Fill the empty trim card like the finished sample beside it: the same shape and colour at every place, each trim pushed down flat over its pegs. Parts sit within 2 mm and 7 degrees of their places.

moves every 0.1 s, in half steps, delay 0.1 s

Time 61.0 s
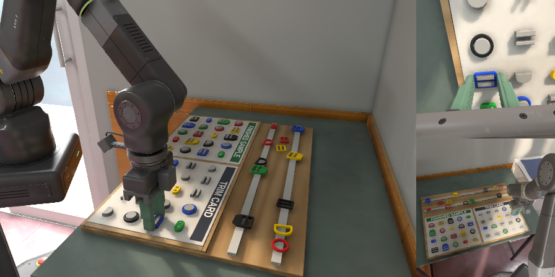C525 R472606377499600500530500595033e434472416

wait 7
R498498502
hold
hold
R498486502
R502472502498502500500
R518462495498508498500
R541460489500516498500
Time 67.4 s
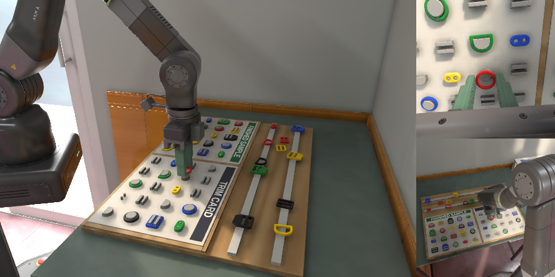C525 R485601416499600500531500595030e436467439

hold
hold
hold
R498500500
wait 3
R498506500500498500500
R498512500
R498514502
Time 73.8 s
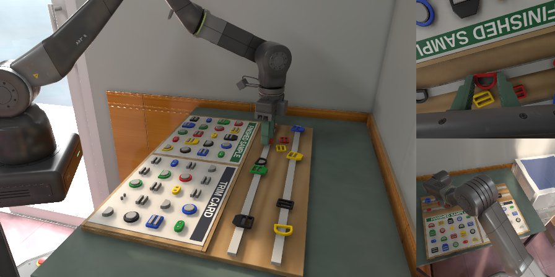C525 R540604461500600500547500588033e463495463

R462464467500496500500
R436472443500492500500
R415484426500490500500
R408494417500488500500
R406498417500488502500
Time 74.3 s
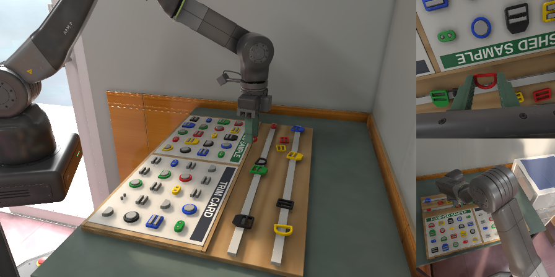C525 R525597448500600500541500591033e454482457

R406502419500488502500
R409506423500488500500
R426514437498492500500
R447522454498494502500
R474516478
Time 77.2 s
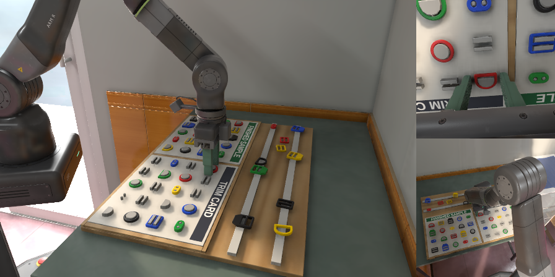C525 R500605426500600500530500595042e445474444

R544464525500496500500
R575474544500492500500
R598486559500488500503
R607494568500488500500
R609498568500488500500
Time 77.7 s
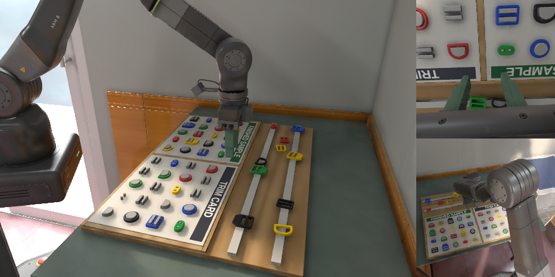C525 R516597435500600500524500597045e448477449

R610500566500488498500
R606504564502488498500
R584512552502490498500
R560516536500492498500
R529510518
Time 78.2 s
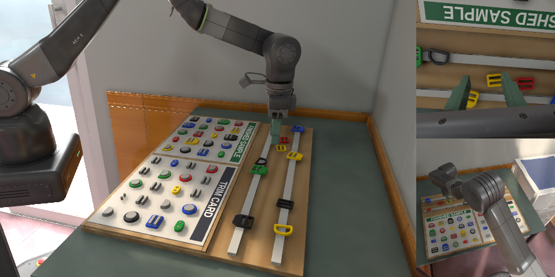C525 R545599452499600500513500599045e464495458

R508502505
hold
hold
R498512500
R498524500
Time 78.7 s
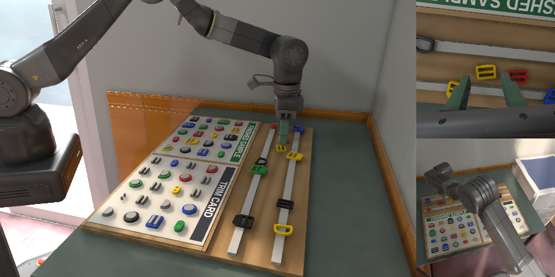C525 R549600455500600500512500599045e466499459

R498526500500498500500
R498522500
R498516502500500500500
R498510502
R498504500
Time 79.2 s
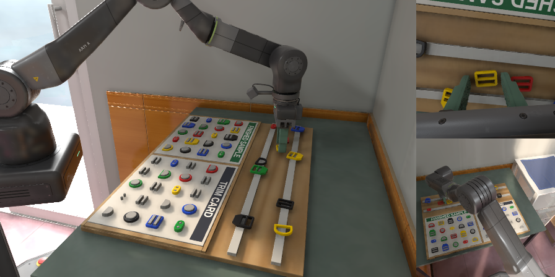C525 R549606455500600500511500599045e468502460

hold
R498498500500500500480
hold
hold
hold
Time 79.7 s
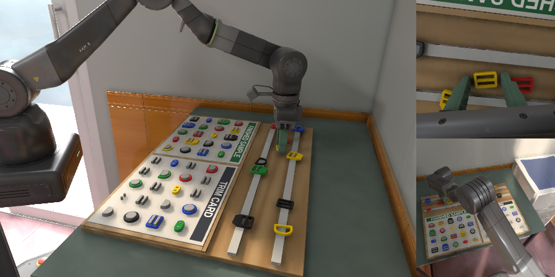C525 R549607455500600500511500599037e468502460

hold
hold
R498498500500500500492
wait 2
R498480500
R496462498
R481456485500502500500
R460462469500504500500
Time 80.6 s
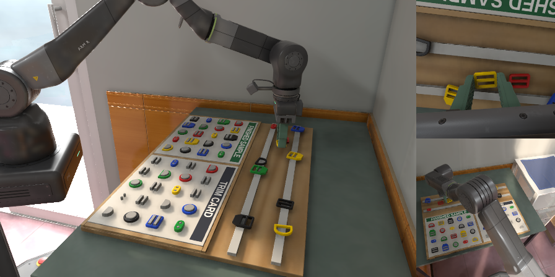C525 R548602454500600500511500599033e467500460

R434472447500508500500
R413484430500510500500
R403492423500510500500
R401496423500510500500
R403498423500510502500
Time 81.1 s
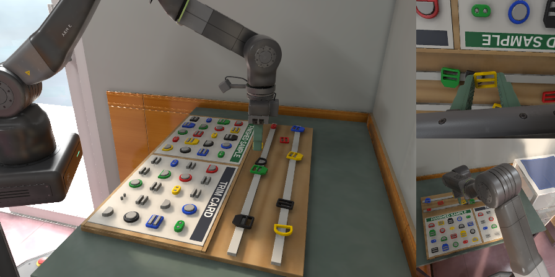C525 R527597437500600500519500598033e456484451

R403500423500510502500
R403502423498510502500
R407506427498510500500
R424514442500508500500
R445520458500506502500
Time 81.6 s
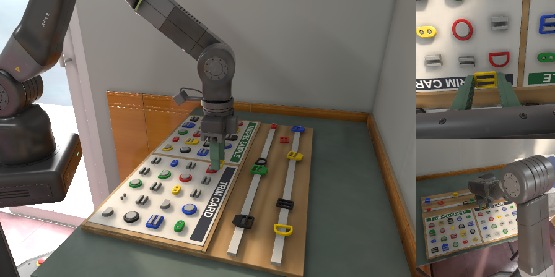C525 R502598417500600500528500596033e443473440

R472516478
hold
R498498502
hold
hold
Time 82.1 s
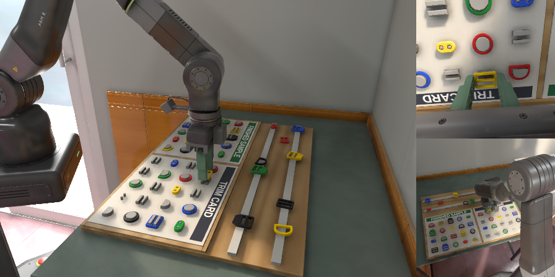C525 R497601412499600500530500595033e442472437

hold
R498506500500502498500
R498512500
R498514500500502500500
R498514502
R500514502
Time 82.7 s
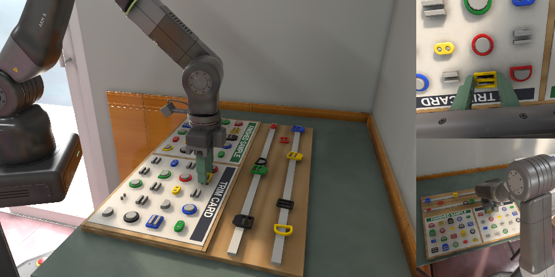C525 R496603412500600500531500595033e443473437

R498514500
hold
hold
R498500500500500500510
R498498500500500500509
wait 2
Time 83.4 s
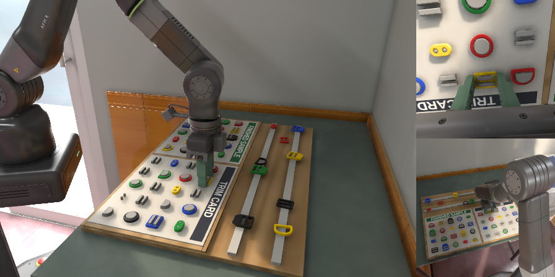C525 R497606412499600500531500595033e445474437

hold
hold
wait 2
R498486502
R502472504
R517462511500502500500
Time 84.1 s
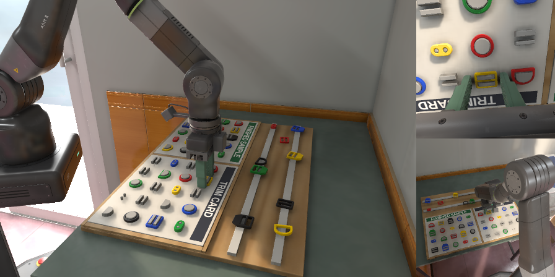C525 R497605412499600500531500595042e444474437

R541460521500504500500
R572470535500508500500
R593484545500512500500
R603494552500512500500
R603496552500512498500
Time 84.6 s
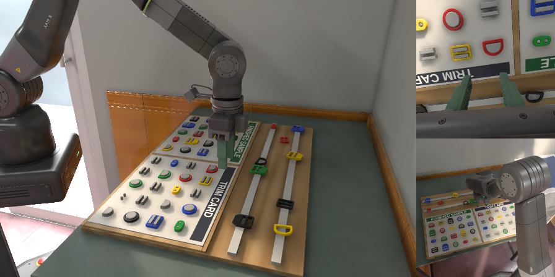C525 R512597419499600500537500593042e447476441

R603498552500512498500
R603498550500510498500
R603502550500512498500
R599504549500512500500
R581512540500508500500
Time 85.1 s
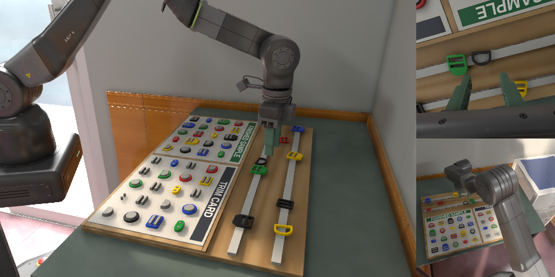C525 R541597433500600500547500588042e462491448

R556516528500506498500
R527510514
R508502505
hold
hold
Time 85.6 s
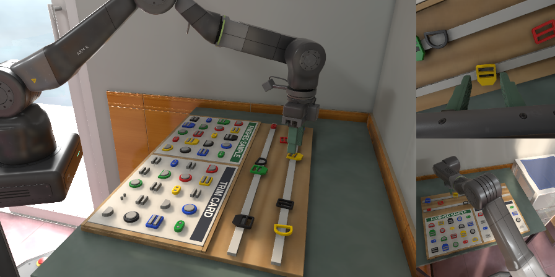C525 R554600440499600500552501586042e470504452

R498514500
R498528502
R498528502
R498518500
R498508500
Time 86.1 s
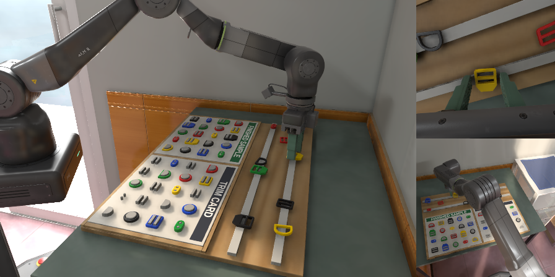C525 R554605440500600500552500586042e471506452

hold
hold
R498498500500500500482
hold
hold
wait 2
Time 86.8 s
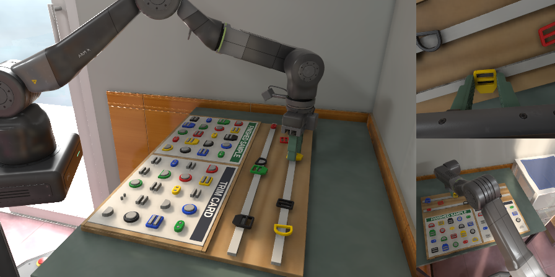C525 R554606440500600500552500586032e472506452

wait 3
R498486500
R494474500
R479464490
R457464479500498500500
R430472465500494500500
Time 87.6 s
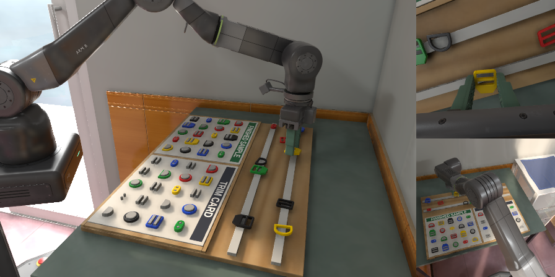C525 R551600438500600500551500586032e469502451

R405484453500492500500
R395492448500492500500
R395496448500492500500
R395500448500494502500
R395500448500494502500
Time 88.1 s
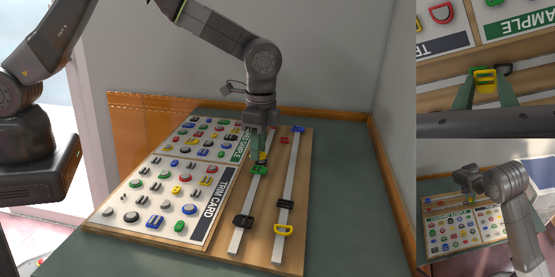C525 R525597425501600500545500589032e455483445

R395498448500492502500
R395498448498492500500
R395498448498492500500
R395498450500492502500
R395498448500492502500
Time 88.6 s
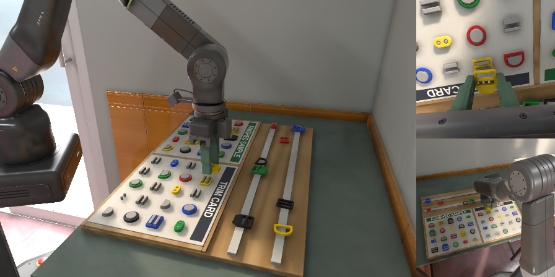C525 R497597411500600500538500592032e441471437

R395500448500492500500
R395502448500492500500
R399504451498494502500
R419514460498496502500
R442522474500496500500
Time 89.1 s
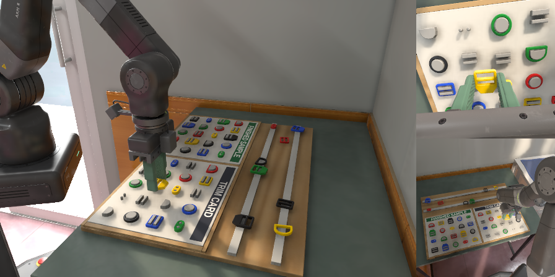C525 R469598397500600500532500595032e428464430

R469516488
hold
hold
hold
hold
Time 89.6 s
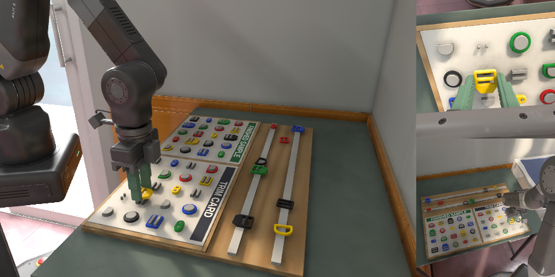C525 R463601394500600500531500595032e426464427

hold
R498506500
R498512500
R498514500
R498514502
R500514502498498500500
R498514502
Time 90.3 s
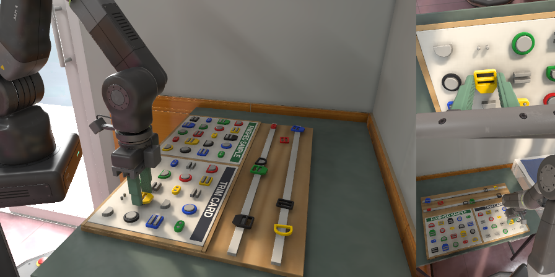C525 R463604394500600500531500595032e429465426

R498508502
R498502500
hold
hold
R498500500500500500510
R498498500500500500509
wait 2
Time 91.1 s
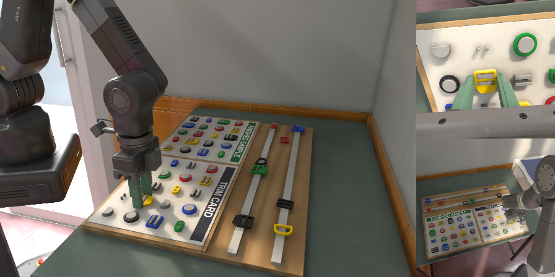C525 R463606394500600500530500595032e430466425

hold
hold
hold
R500498502
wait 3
R498486502
R502472500500500500495
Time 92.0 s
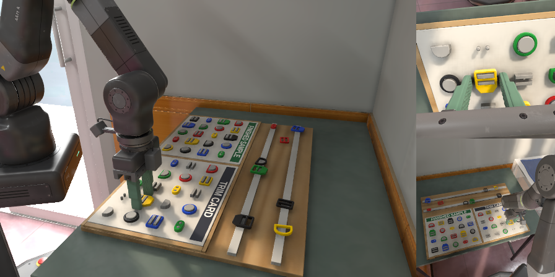C525 R463606394500600500530500595041e430466425

R518462495
R539460487500498500500
R568470475
R593484467500496500500
R605494463500494500500
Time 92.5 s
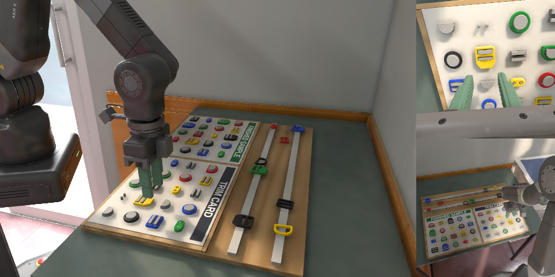C525 R472597391500600500529500596036e428465426

R605498463500494500500
R603498463500496500500
R603498463500496498500
R603500463500496498500
R601500463500496498500
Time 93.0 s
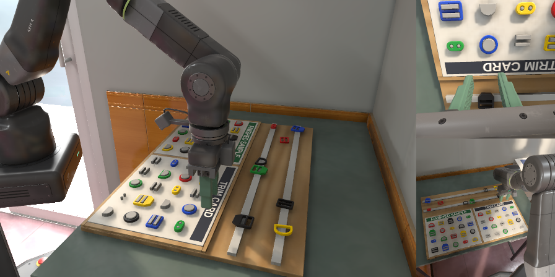C525 R502596380499600500524500597036e444477420

R601500465500494498500
R599502465
R580510472498496498500
R558516480
R529508490
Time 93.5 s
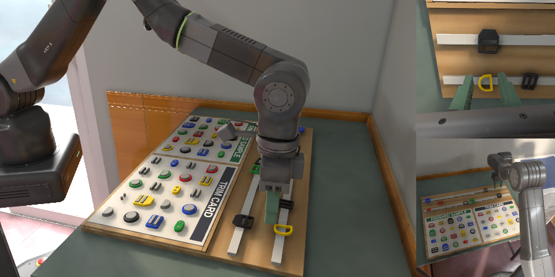C525 R529598370499600500520500598036e459496415

hold
R498496502
R498498502500500500500
hold
hold
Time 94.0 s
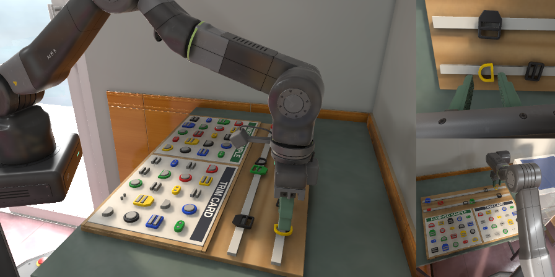C525 R533599369500600500520500598036e462500414

hold
hold
hold
R498496504
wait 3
R498516500
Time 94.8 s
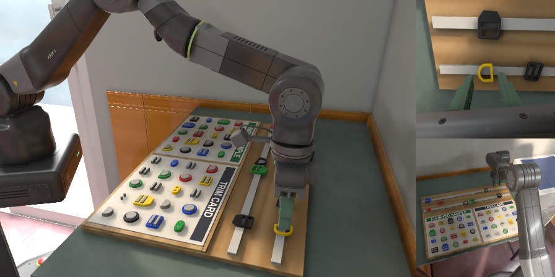C525 R533599369500600500520500598036e462500414

R498530500500498500500
R498528500
R498516502
R496508502
hold
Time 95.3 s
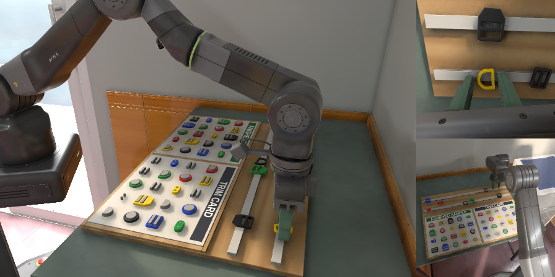C525 R532605369500600500519500598036e463503413

hold
R500496502500500500481
hold
hold
hold
hold
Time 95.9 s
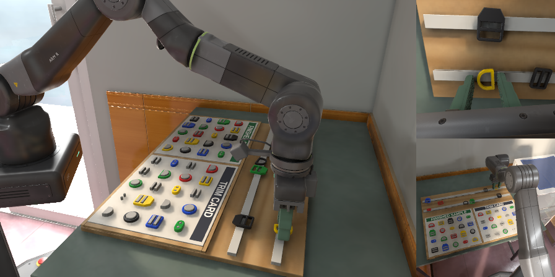C525 R533605369500600500519500598025e463503413

hold
R498498500
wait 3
R498486502
R494474504
R477464506500490498500
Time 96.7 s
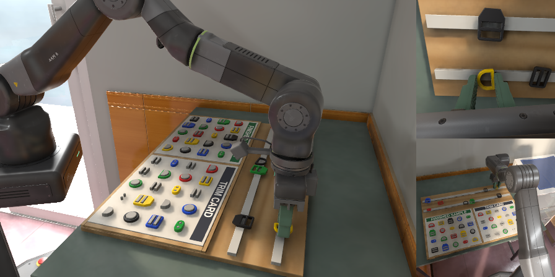C525 R532604369500600500519500598025e463503413

R453464509500478500500
R423472514500464500500
R400484519500452500500
R388490522500446500500
R388496522500446502500
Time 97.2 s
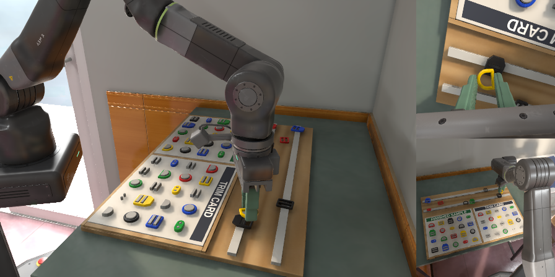C525 R514597372500600500487500599025e453487416

R388498522500446502500
R388498522500446502500
R388498522500446500500
R388498522500446500500
R388498522500446502500
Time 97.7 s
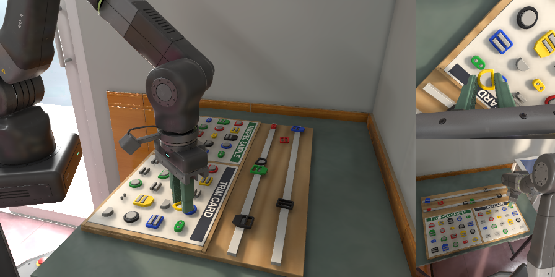C525 R483597378500600500439500580025e436472419

R388498522500446502500
R388502522500446500500
R392506520500448500500
R412514518500456502500
R439522514500468502500
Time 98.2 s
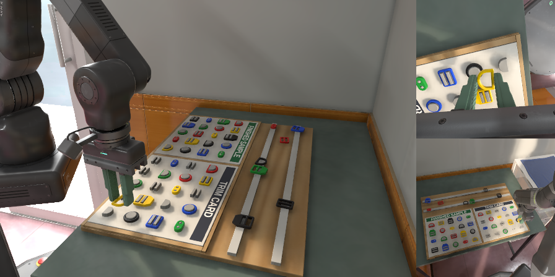C525 R453598384500600500409500541025e421462422

R469516508500484500500
R490504503
hold
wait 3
R500500500
hold
